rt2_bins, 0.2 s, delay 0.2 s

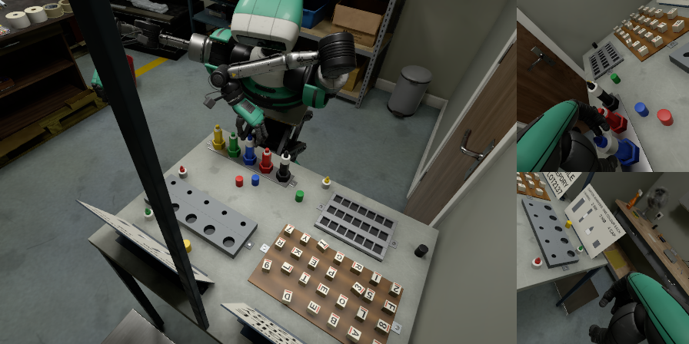R 549 -308 1062, 0 0 -100, 90 43 0, 17, tips 15 24 124, 15 69 125, 6 43 74, -10 40 66, -22 39 60. L 417 75 968, 0 0 -100, -2 -100 0, 36, tips 15 -21 124, 24 -72 125, 6 -73 126, -10 -40 66, -22 -39 59. Base. Camera 1084 399 1639, -61 -26 -75, -43 90 3

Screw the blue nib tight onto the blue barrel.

0 128 128 128 128 128 128 210 128 128 128 128 128 128 128 128 128 128 128 128 128 128 128 128 128 128 128 128 124 186 128 126 128 128 130 128 128 130 128 128 128 128 128 128 128 128 128 128
